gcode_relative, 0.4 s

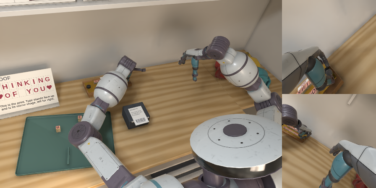R 720 -283 246, 0 0 -100, 100 0 0, 119, tips 21 -14 152, 30 130 154, 6 130 155. L 967 -24 29, 7 -2 -100, -96 27 -7, 4, tips 29 -42 132, 27 -78 136, 9 -56 79. Base. Camera -13 418 1018, 60 -35 -72, -39 -91 12

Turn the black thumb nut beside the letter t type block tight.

T2 G91 G1 X0.5 Y-2.3 Z0.2 A0.1 B0.1 C-16.8 S0.0
T2 M100 (thumb) 1.0 -0.8 1.9
T2 M100 (index) 0.1 0.9 1.9
